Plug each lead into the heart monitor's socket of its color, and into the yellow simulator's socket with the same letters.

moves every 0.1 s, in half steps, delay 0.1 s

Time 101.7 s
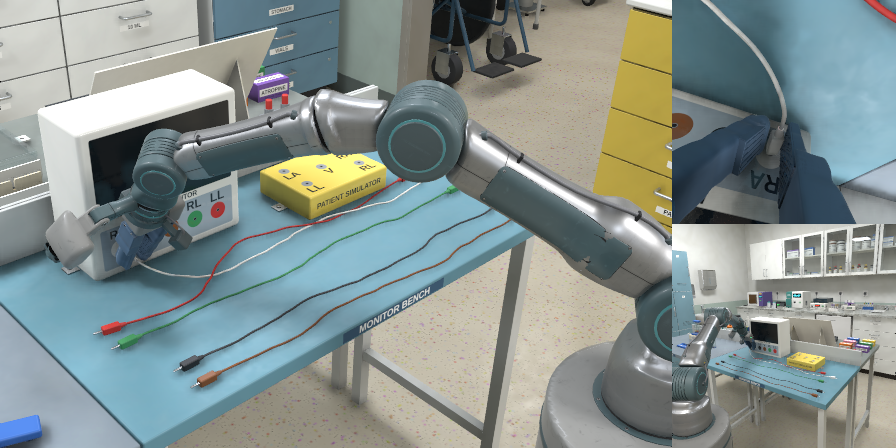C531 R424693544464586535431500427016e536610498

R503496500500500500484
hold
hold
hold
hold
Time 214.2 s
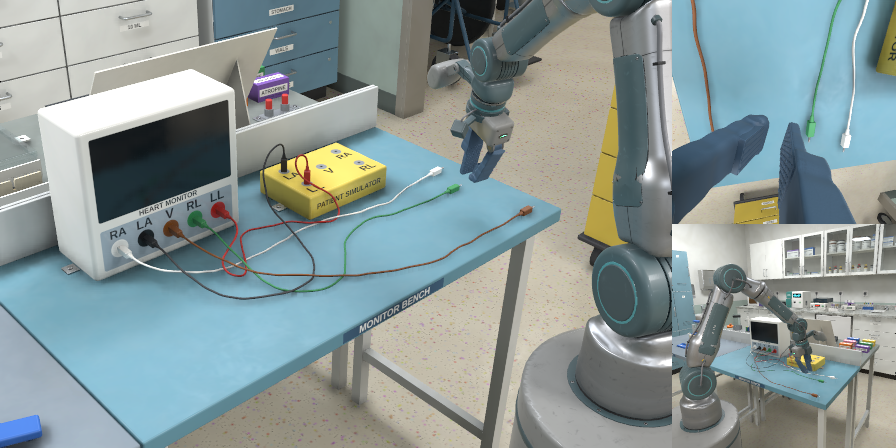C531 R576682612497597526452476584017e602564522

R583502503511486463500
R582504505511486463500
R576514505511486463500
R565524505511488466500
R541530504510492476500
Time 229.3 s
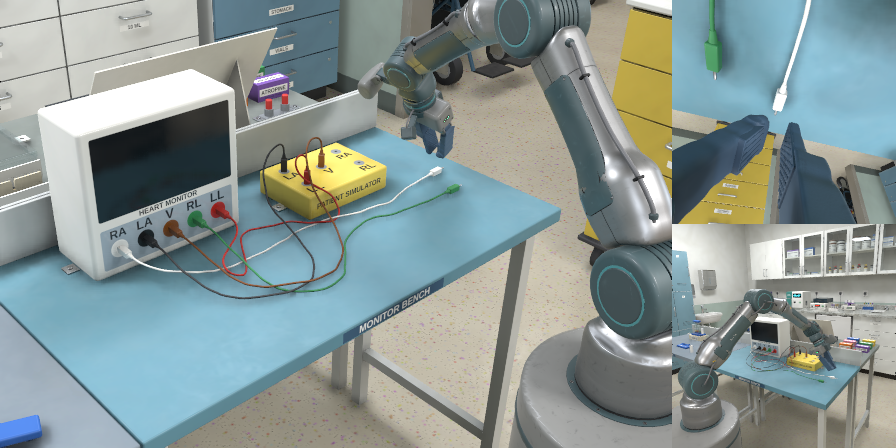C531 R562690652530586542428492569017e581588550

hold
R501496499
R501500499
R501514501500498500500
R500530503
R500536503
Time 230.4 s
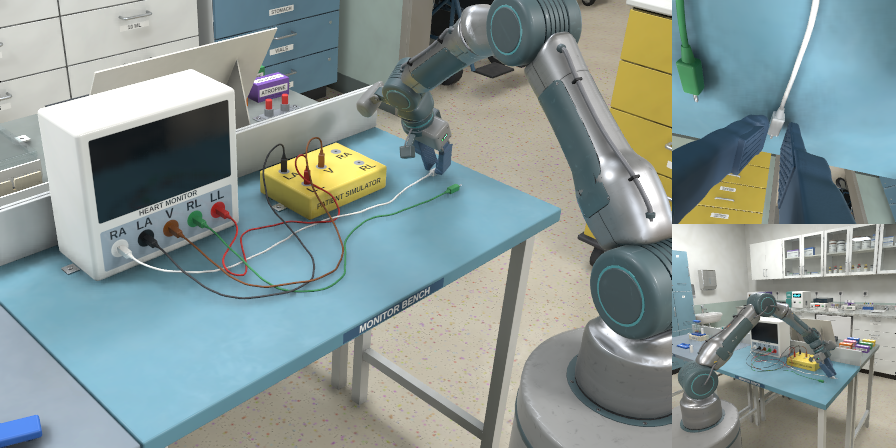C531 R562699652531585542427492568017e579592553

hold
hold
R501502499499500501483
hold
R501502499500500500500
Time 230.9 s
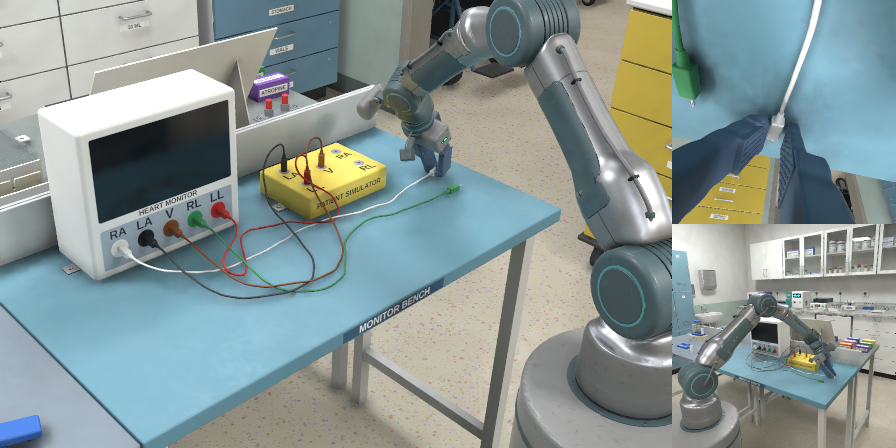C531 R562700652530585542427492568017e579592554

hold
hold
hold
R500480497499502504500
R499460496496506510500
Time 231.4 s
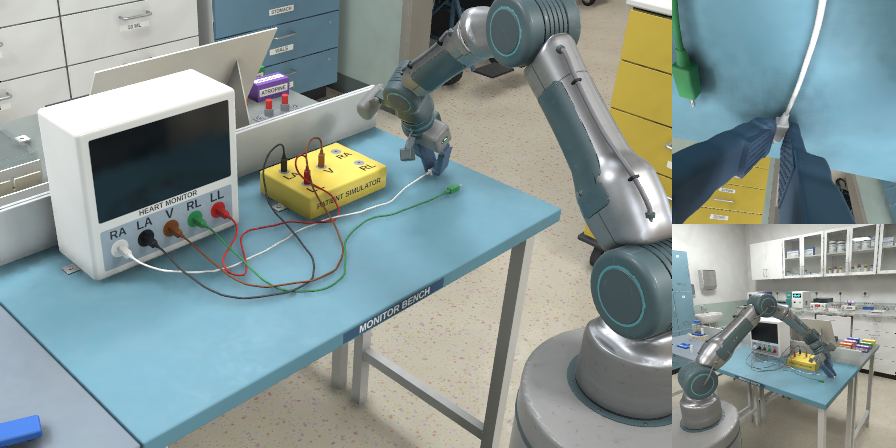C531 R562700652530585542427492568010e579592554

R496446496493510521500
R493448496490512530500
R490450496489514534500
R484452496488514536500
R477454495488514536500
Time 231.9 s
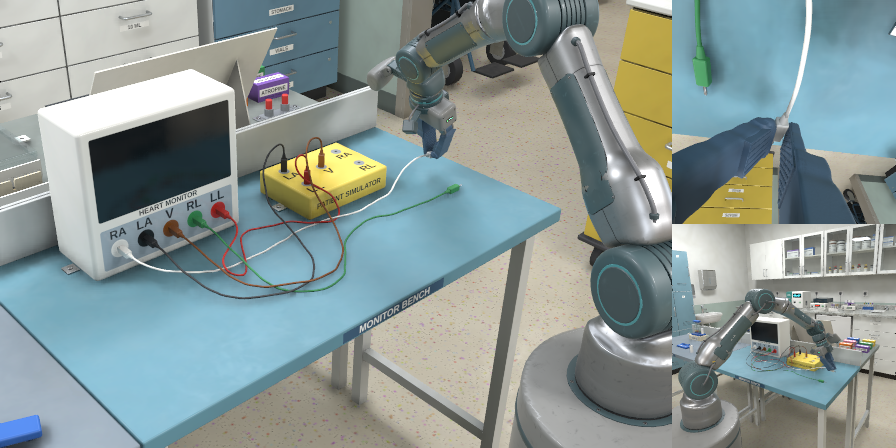C531 R561689652517592535436483575010e585587551

R472456495488516533500
R466460495488516533500
R462464496489514534500
R458470495489514534500
R455472492489514534500
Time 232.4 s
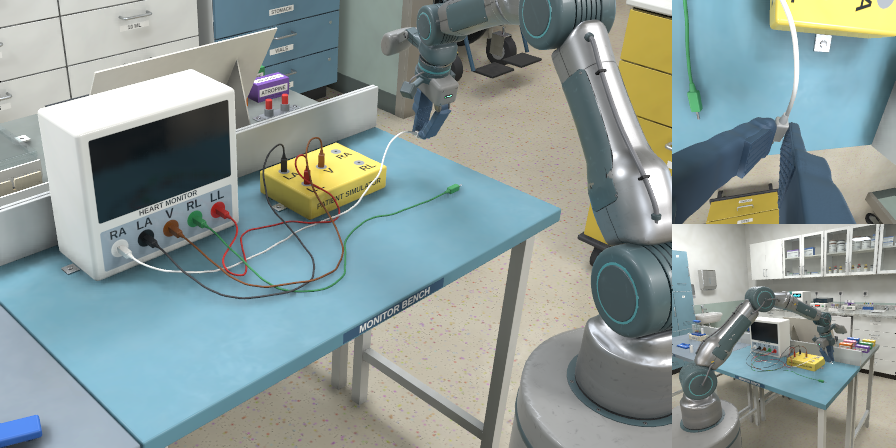C531 R553679651492597524454475585010e590585551

R452478495489514534500
R450480496489514534500
R449486495488514536500
R448488494488514536500
R446490495489514534500
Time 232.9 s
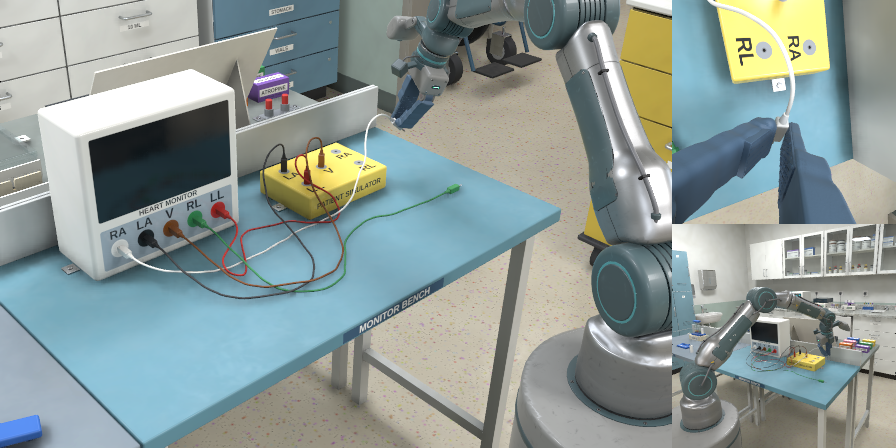C531 R540674650466592518474473593010e592586553

R446490495489516534500
R446492495489516534500
R448492496491514535500
R448494496489514534500
R450494496489514534500
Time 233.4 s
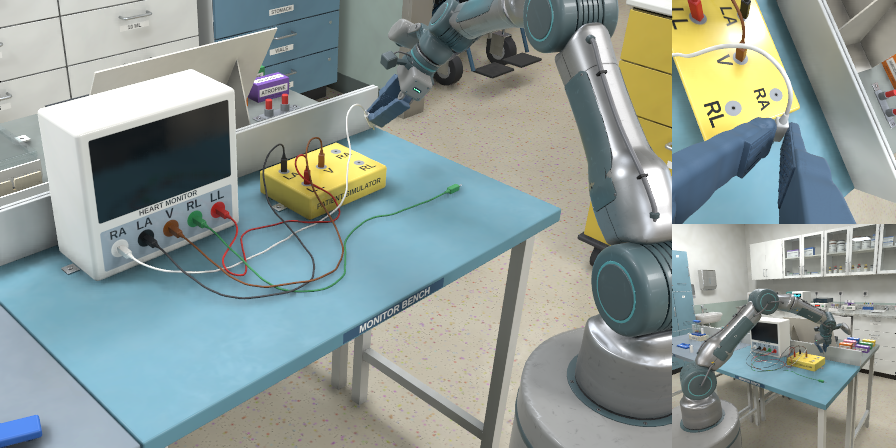C531 R526672650442580516495477597010e592587555

R450500496489514534500
R453506496491514535500
R458518498488516536500
R469526498489514534500
R482530499493510524500
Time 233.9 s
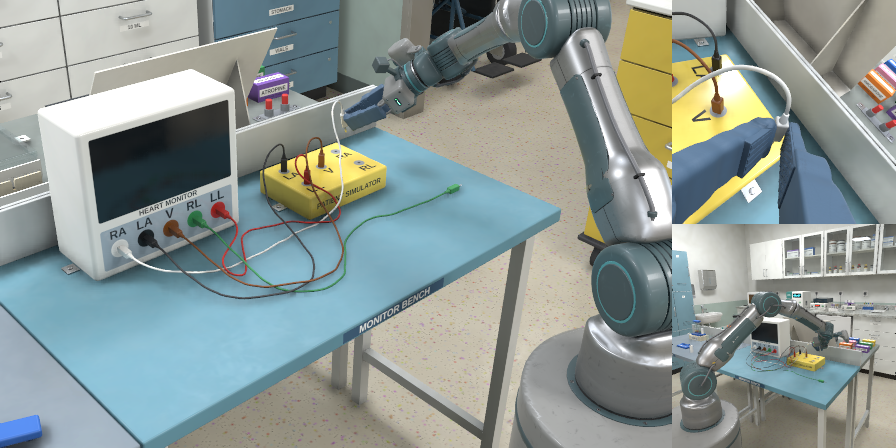C531 R514674650423561518513489598010e591591558

R493526499496506516500
R499514499499504507500
hold
hold
hold
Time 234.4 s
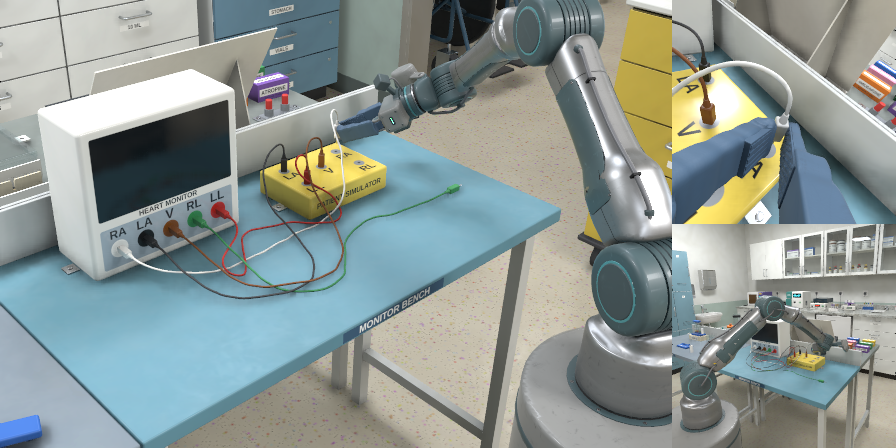C531 R511680650416551520520494598010e590595561

hold
hold
R500498497
R499498496
hold
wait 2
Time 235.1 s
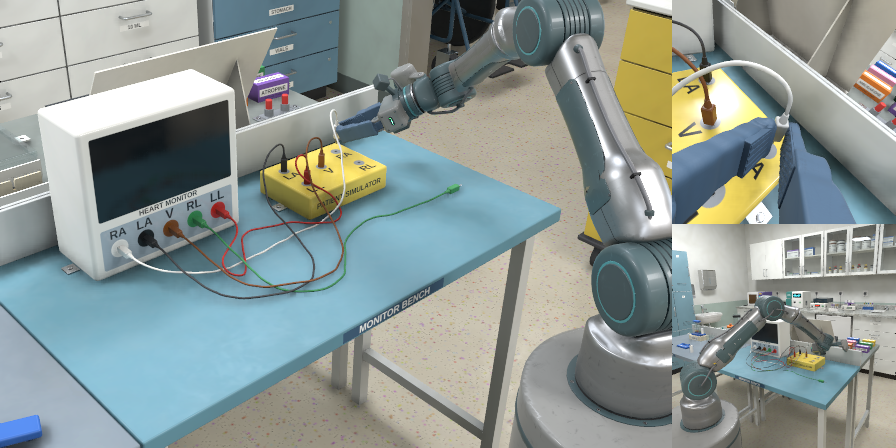C531 R511680650417551520520494598010e590595561

R501500499
R501504499
R501508499
R500510500
R500510500
R500508497
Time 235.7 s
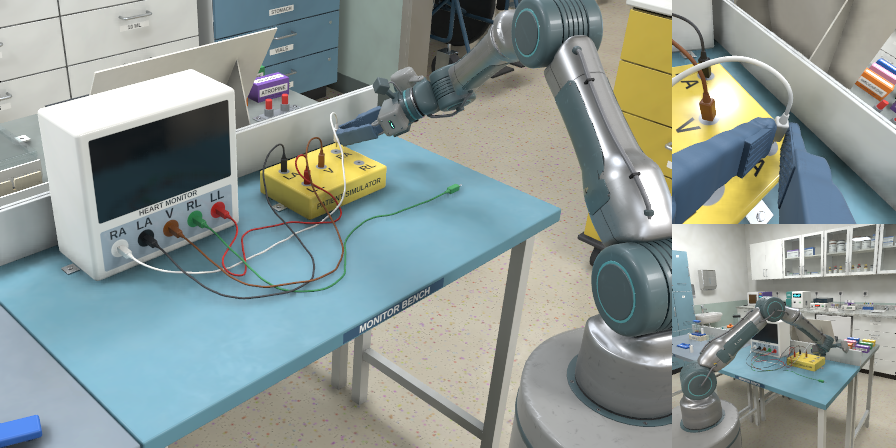C531 R511683650417551520520494598010e590596561

R500506497
R500506497
R501506499
R501506499
R501506499
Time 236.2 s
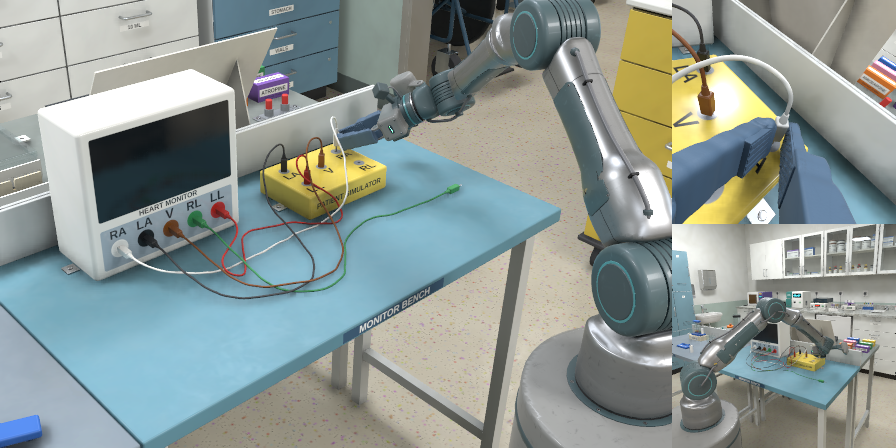C531 R511685650417551520520494598010e590597562

R501510499
R500510500
R499506499
hold
hold
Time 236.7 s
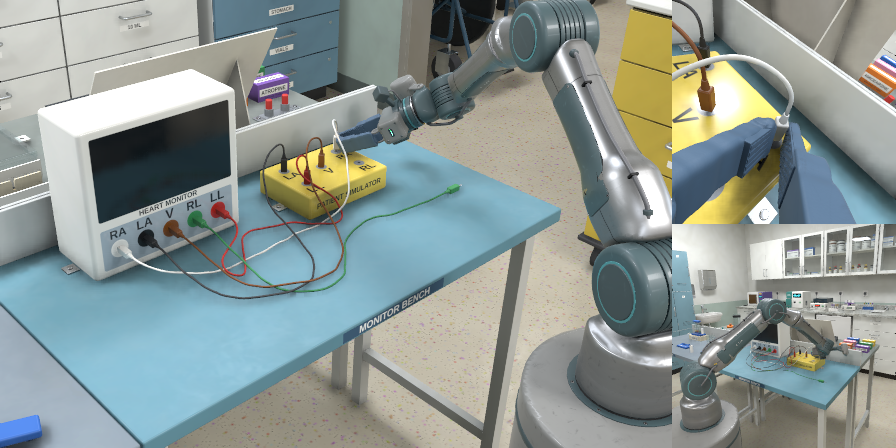C531 R511686650416551520520494598010e589598563

R500498497500500500500
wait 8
R500498497500500500510
R500498497500500500506
hold
hold
hold
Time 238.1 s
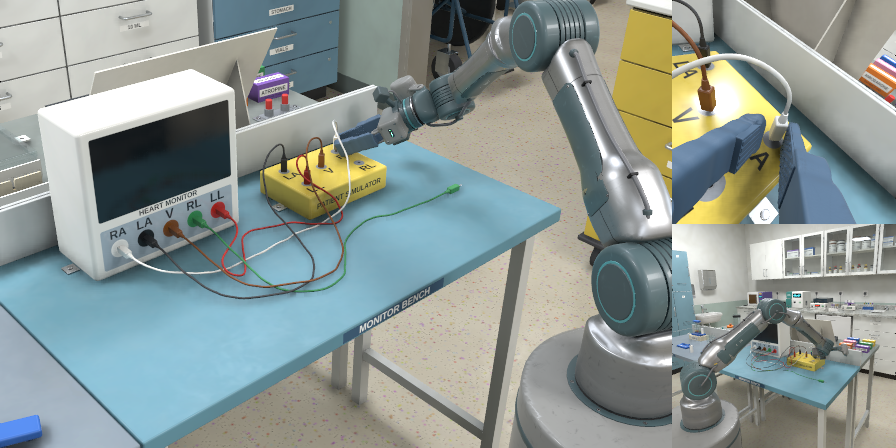C531 R511687650416551520520495598016e589598563

hold
R497492500
R493488502
R490486502
R487486499
R490488496
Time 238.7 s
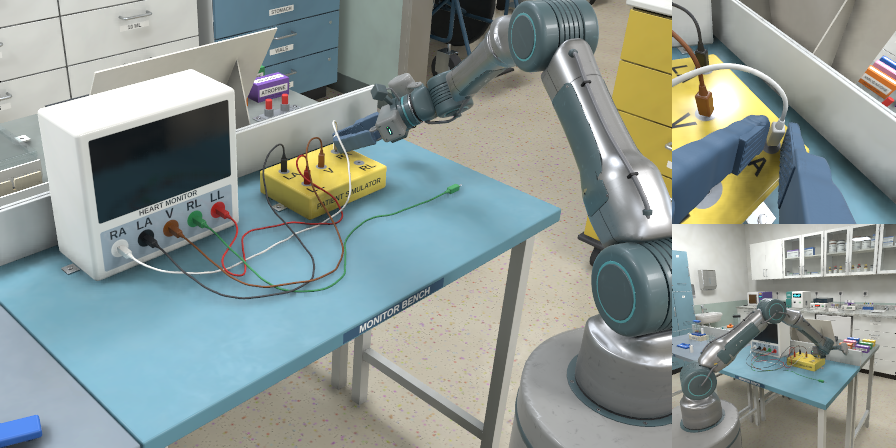C531 R510685650416551520520495598016e589598563

R493492496
hold
hold
R501498499500500500484
hold
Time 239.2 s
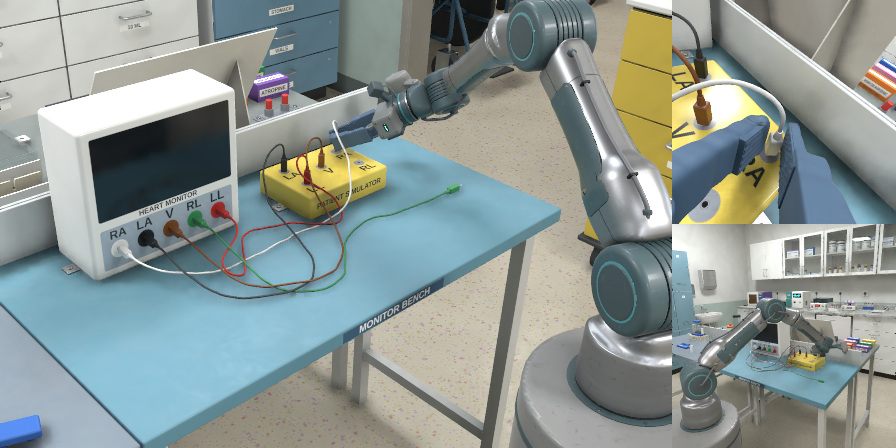C531 R508684650416551520520494598016e588597562

hold
hold
R501500496
R503504497
R503514497
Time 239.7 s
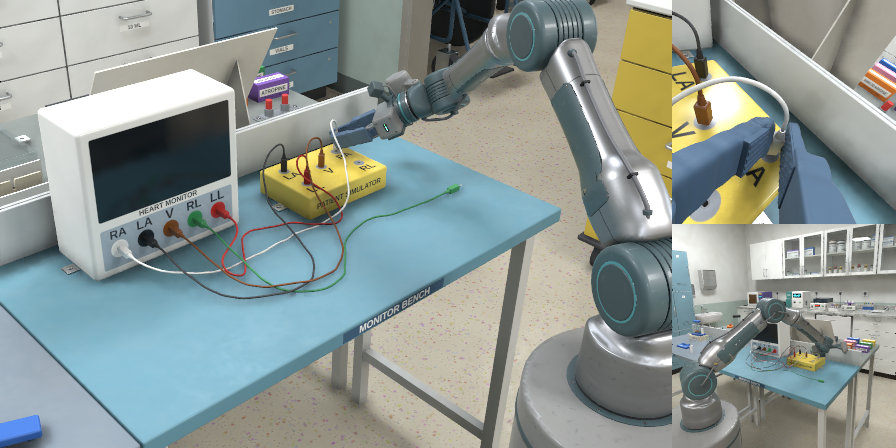C531 R509684650416551520520495598011e588597562

R501526499
R501528499
hold
hold
R501508499
R501498499500500500500
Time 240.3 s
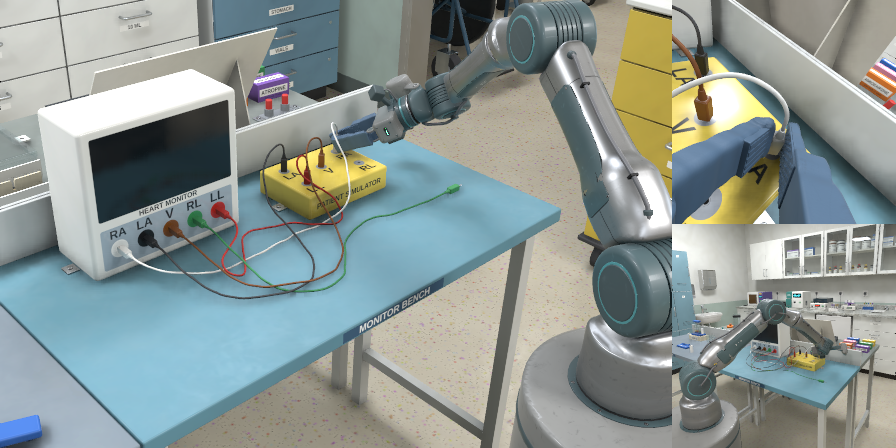C531 R509686650416550520520495598011e588599563

R501496499
hold
hold
R501496499500500500510
R501496499500500500506
hold
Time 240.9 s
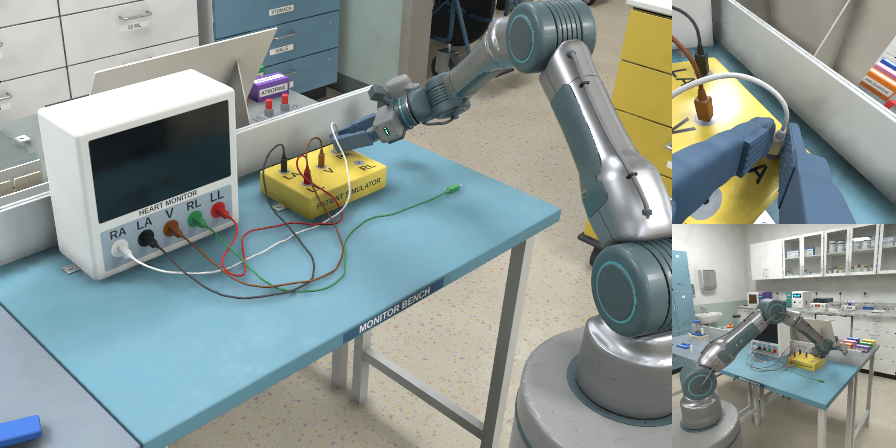C531 R509686650416550520520495598011e588598563

hold
R500496497
hold
hold
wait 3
R520486494
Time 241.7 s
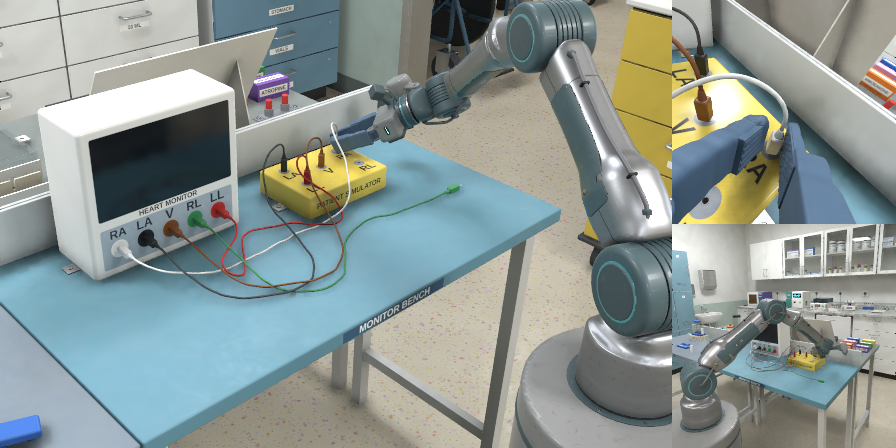C531 R509685650416550520520495598017e588598563

R539474491503498497500
R552470489505494486500
R549478487508488472500
R545484488511486466500
R545488488512486464500
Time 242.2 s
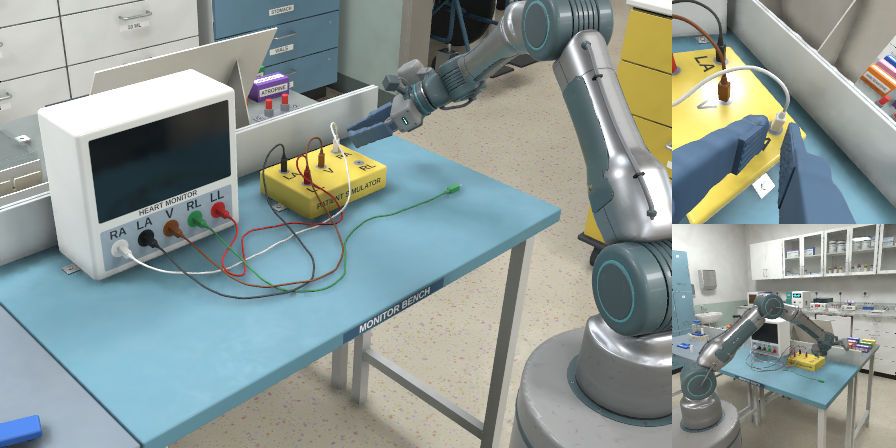C531 R519680648422560517513489598017e593592559

R545494488509486465500
R545498485509486465500
R545502485511486463500
R545502485511486463500
R544502487509486465500
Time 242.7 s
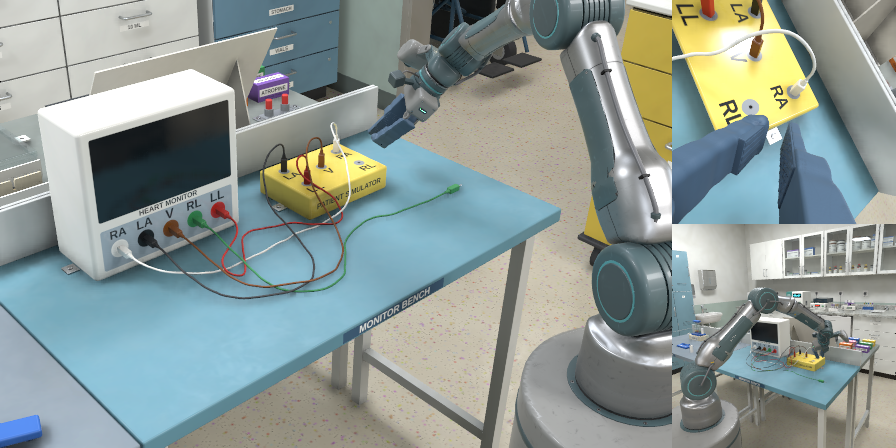C531 R531680645442580515495478597017e594586554

R547504487511486466500
R547504487512486464500
R547502487511486463500
R547502487511486463500
R547502487509486465500
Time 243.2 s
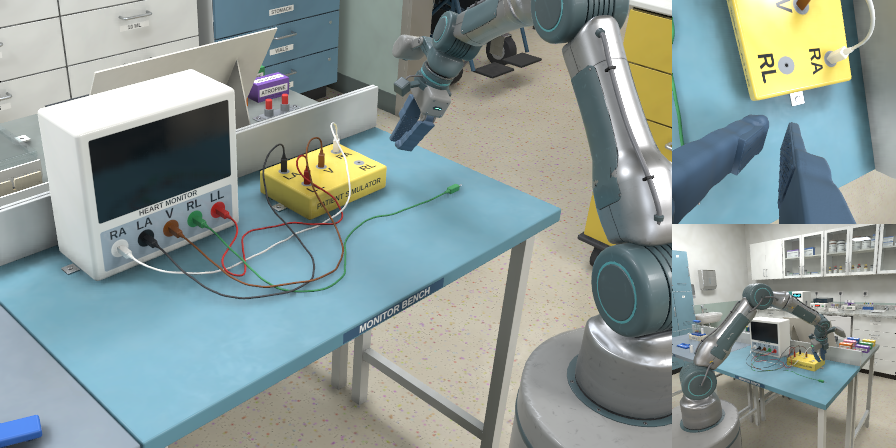C531 R542681642467593518475473593017e593582549

R547500487509486465500
R548502488511486463500
R547502490512486464500
R545500488512486464500
R547502487511486463500
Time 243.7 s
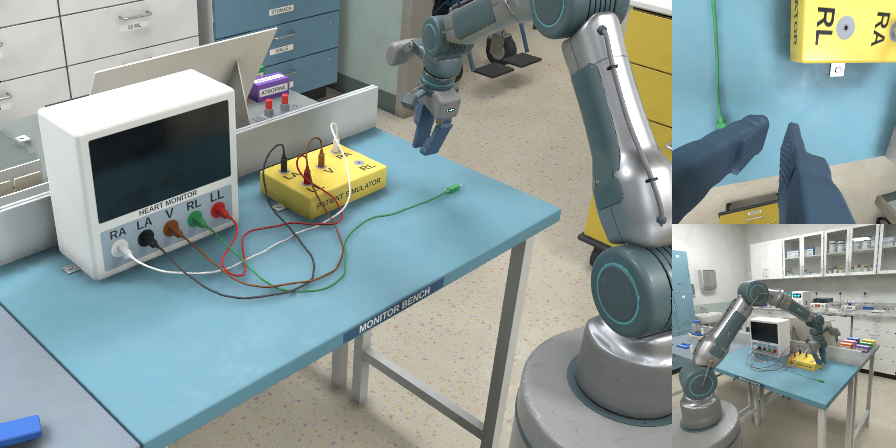C531 R554682639494597524455476586017e591579544

R545502488511486463500
R547504490509486465500
R545508491511486466500
R539516491512486464500
R534520491511486466500
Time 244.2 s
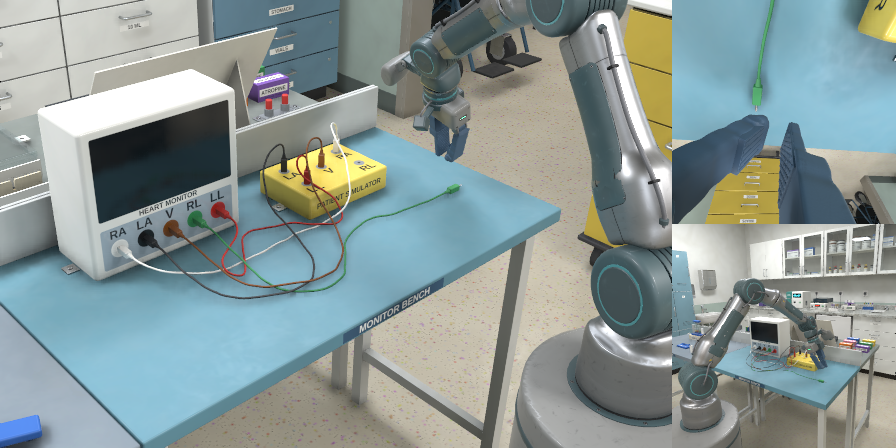C531 R566684637520592534438485577017e589577540

R523526494508490474500
R514526497505494483500
R507516498503498491500
hold
hold
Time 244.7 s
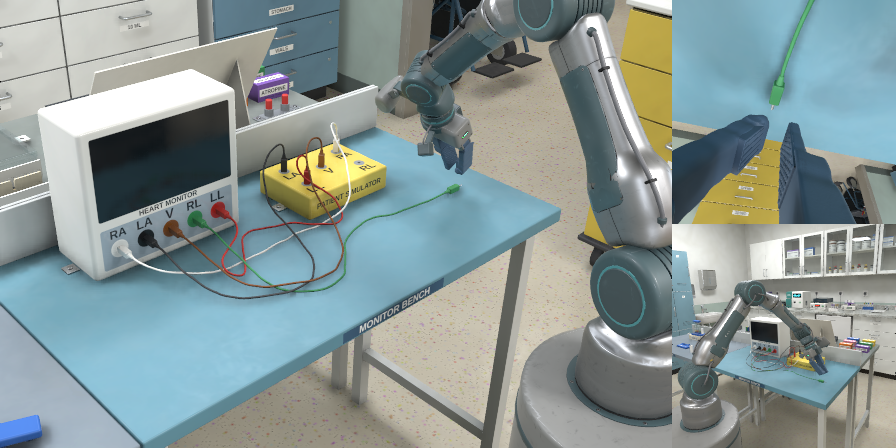C531 R570690636532586540431492572017e585579541

R497516486
R494534477
R496540482
R500530492
R501522499
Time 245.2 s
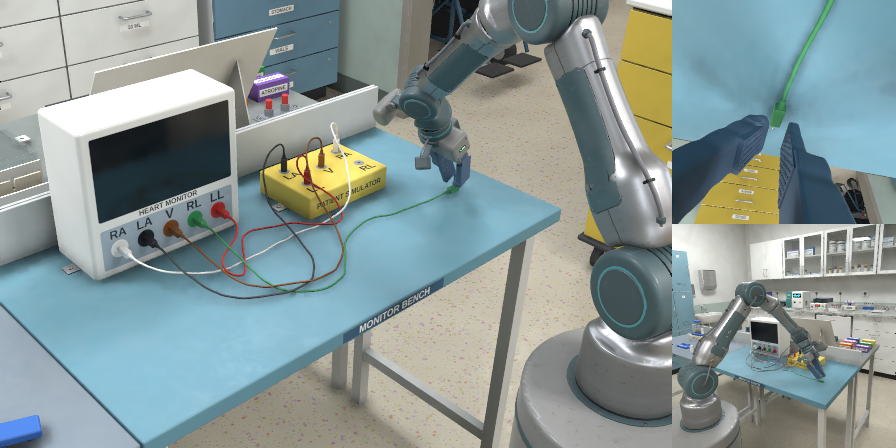C531 R569697633532585540431492572017e584580542

R501518499
R501514499
R501508499
R501502499
hold
R501502499500500500483
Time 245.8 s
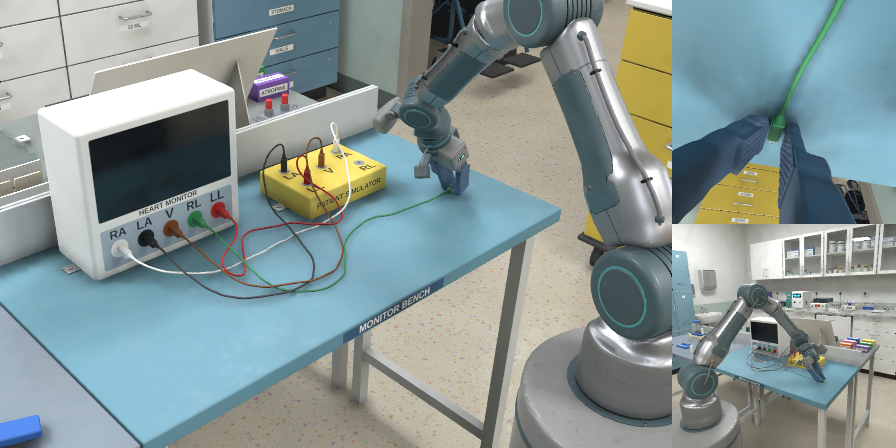C531 R569700633532586541431492572017e582582544

hold
hold
hold
hold
hold
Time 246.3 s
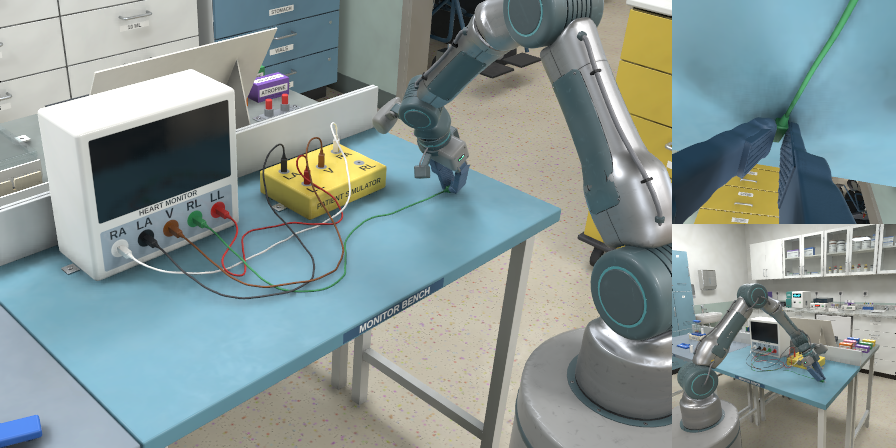C531 R569700633532585541431492572010e582582544

R500482497499502504500
R500462497496506510500
R497448497493510521500
R493452496490512530500
R489454497491512533500
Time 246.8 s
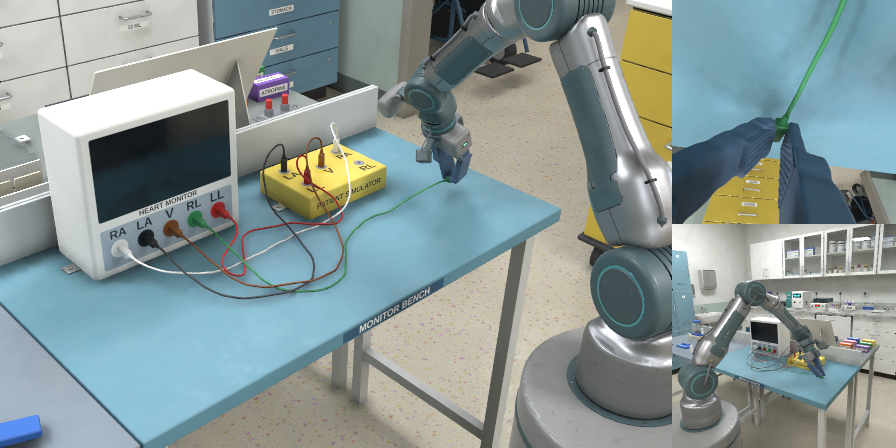C531 R569693633525590536436488576010e586579541

R486456497489514534500
R483456497489514534500
R477456500491514535500
R473460499489514534500
R467462499489514534500
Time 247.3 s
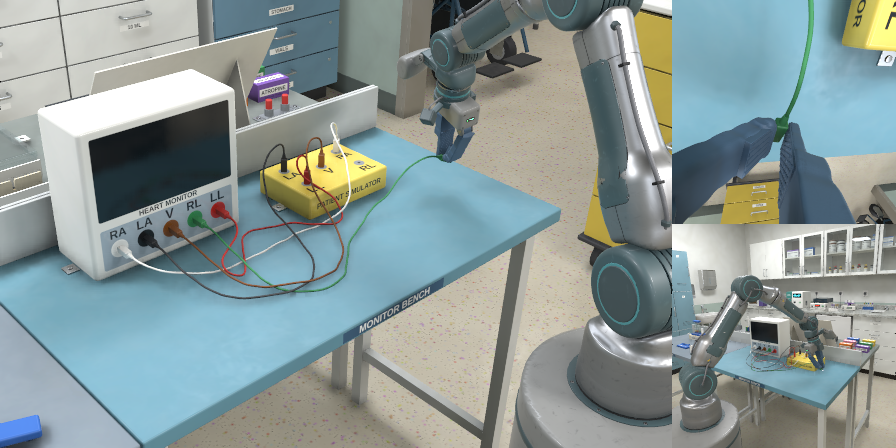C531 R564683633501596526452477584010e593574538

R463466500489514534500
R458470501491514535500
R455476501491512535500
R453478502491512535500
R452482503489514534500
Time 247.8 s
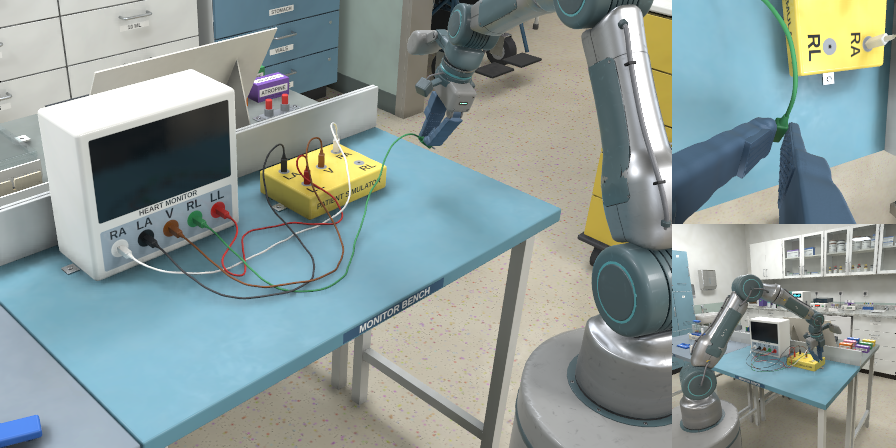C531 R553675633474595519470473592010e597573539

R451486502489514534500
R449490503491514535500
R451492502491514535500
R451492502491514535500
R449490503491514535500
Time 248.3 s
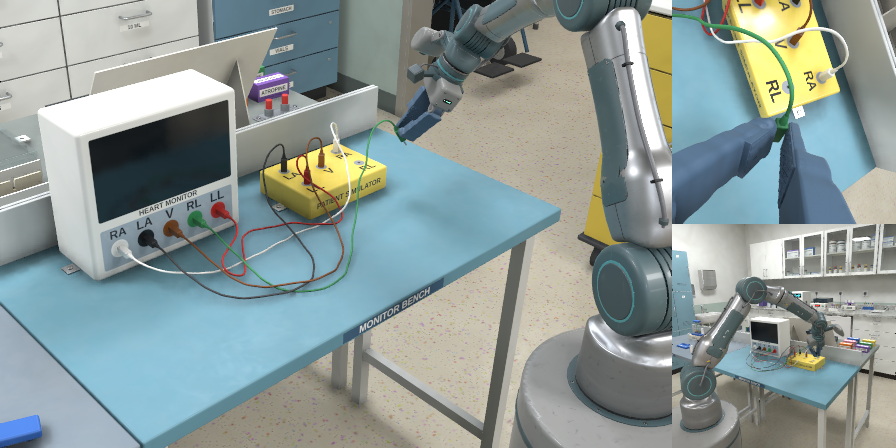C531 R541673635449585516490476597010e598575542

R451492505491514535500
R452496503489514534500
R453502505489514534500
R455508503492512534500
R462518502492512534500
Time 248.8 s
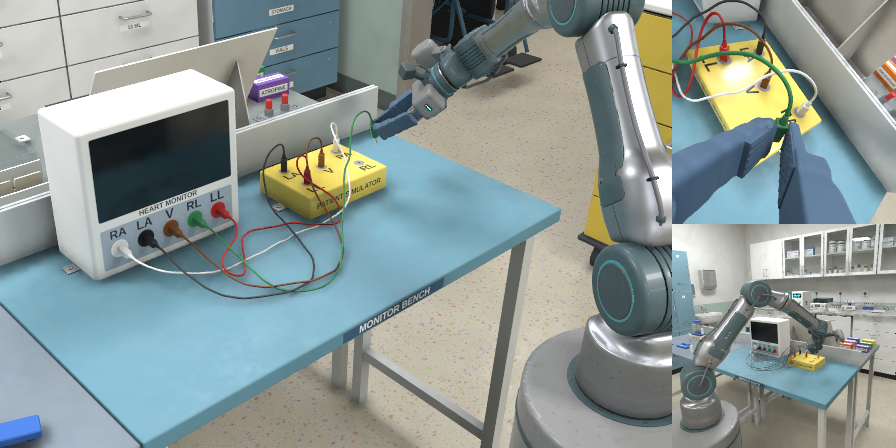C531 R528673637428568517509485598010e597579547

R472524503491514533500
R484528502492512526500
R493526502496506516500
R497514497499502507500
R500504497
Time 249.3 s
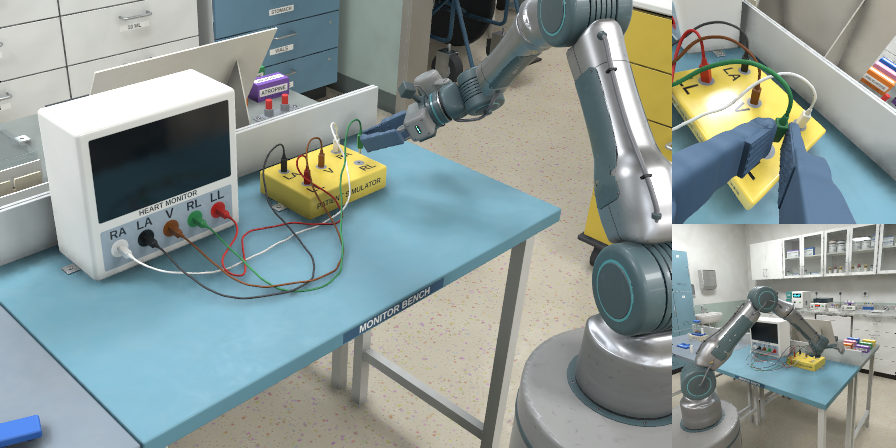C531 R523680638417552520520494598010e596585553

hold
hold
hold
R500502497
R500506497
R500510497
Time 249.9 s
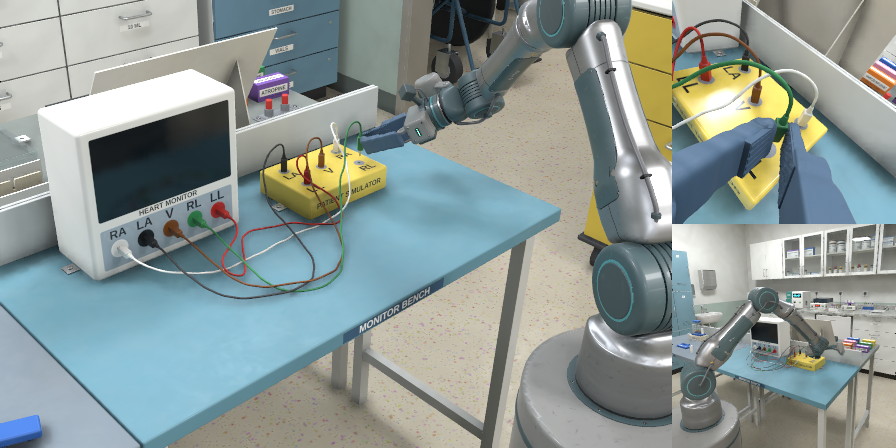C531 R523681637417552520520494598010e596585554

R499510499
R499508499
R500506497
R500506497
R501506499
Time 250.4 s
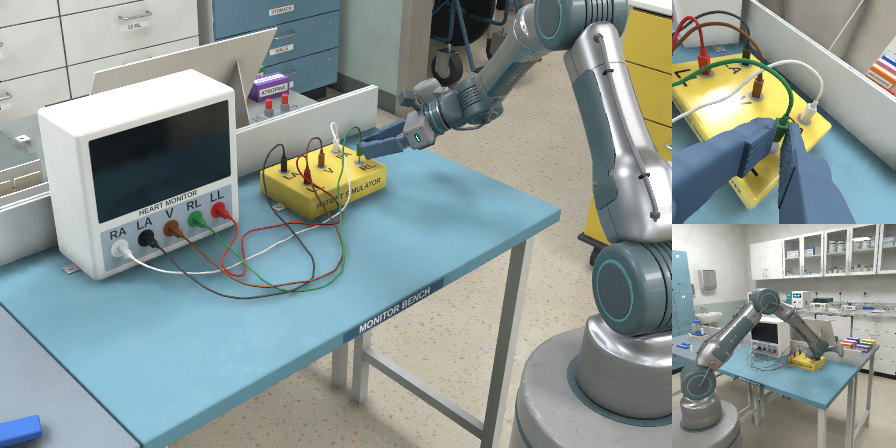C531 R523683637417552520520494598010e596587555

R501506499
R501506499
R500508497
R500508497
R500506497
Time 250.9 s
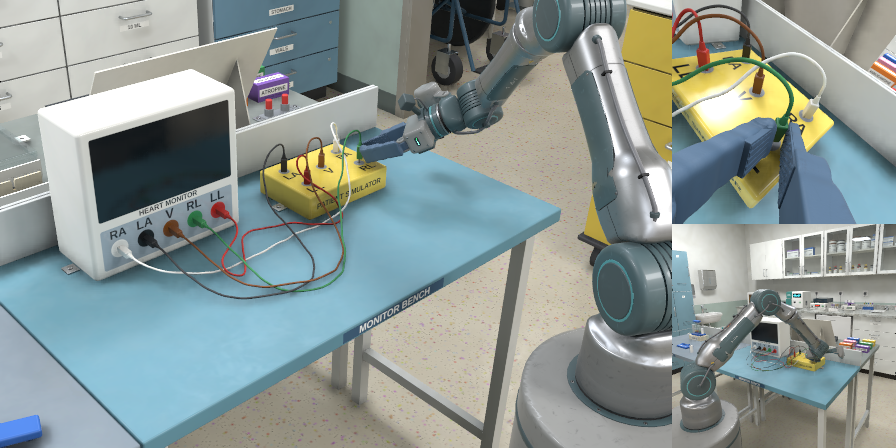C531 R523685637417551520520494598010e595588556

hold
R500502497
hold
R500498497500500500500
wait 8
R500498497500500500510
R500498497500500500506
hold
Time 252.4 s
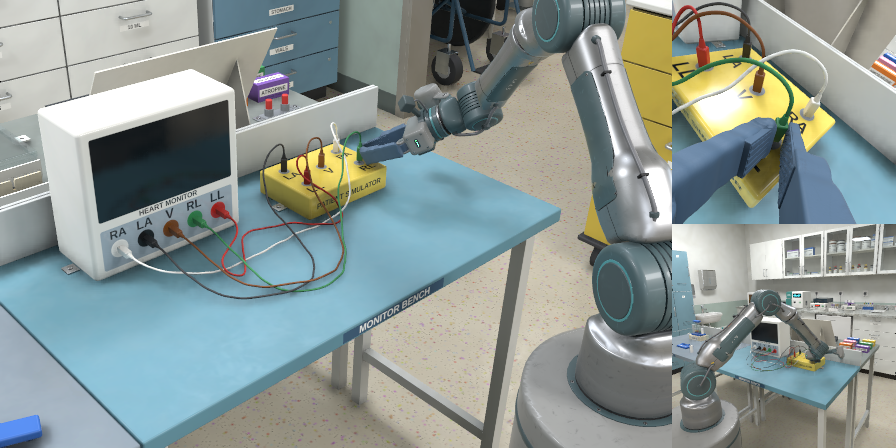C531 R523686637417551520520494598010e595588556

hold
R499494499
R494490500
R489486500
R484486499
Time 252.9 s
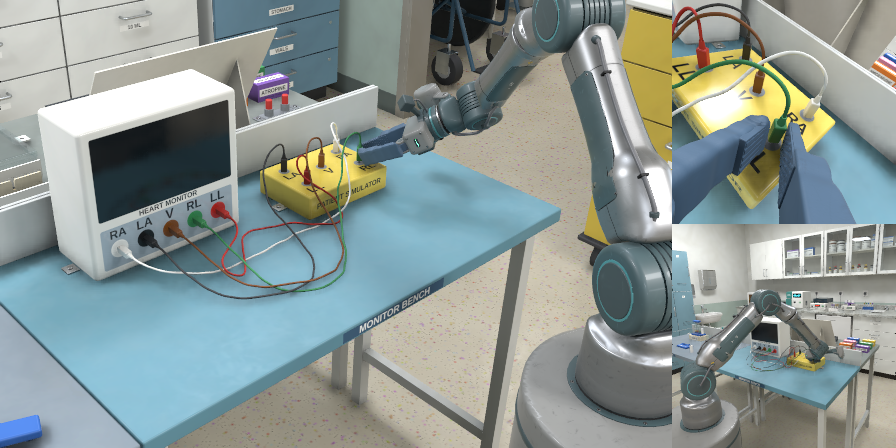C531 R522686638417551520520494598016e595588556

R487488496
hold
hold
R501498499500500500484
hold
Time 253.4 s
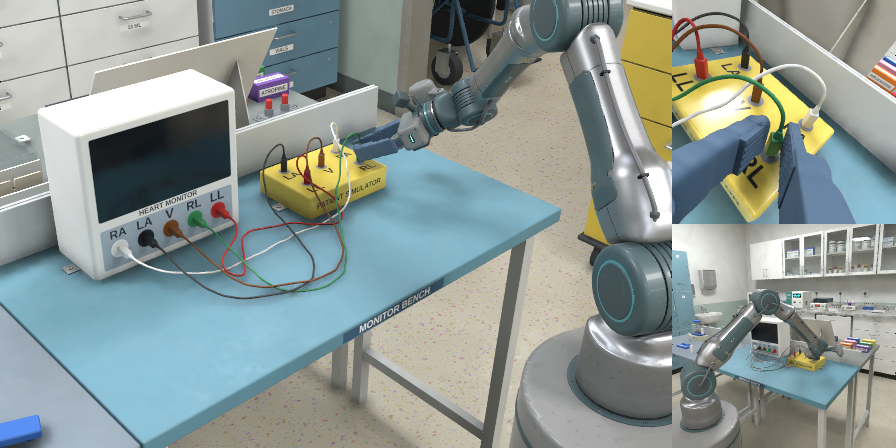C531 R520684637417551520520494598016e594587555

hold
hold
hold
R500502497
R500508497
R500518497
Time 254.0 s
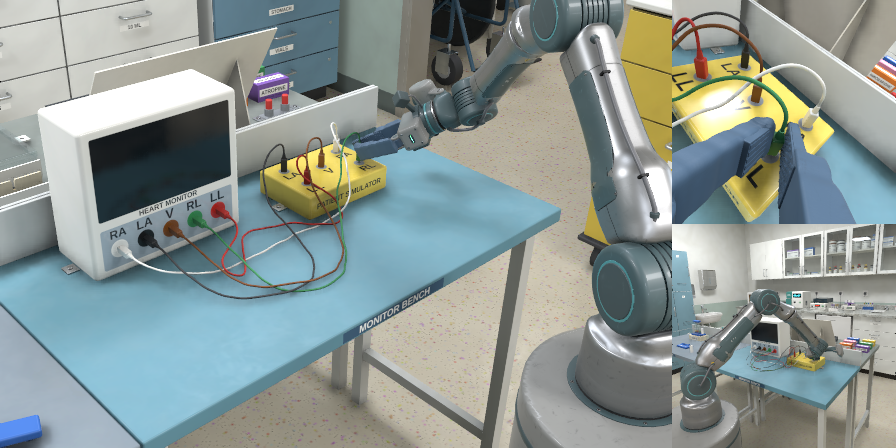C531 R520684637417551520520494598011e594588556

R501528499
R501528499
hold
hold
hold
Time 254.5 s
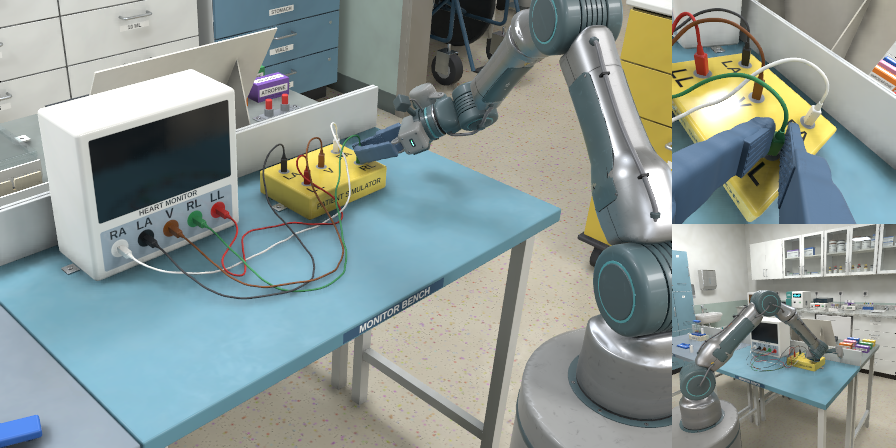C531 R520685637416550520520494598011e594589557

R500508497501500499500
R500498497500500500500
R500496497
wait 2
R500496497500500500510
R500496497500500500506
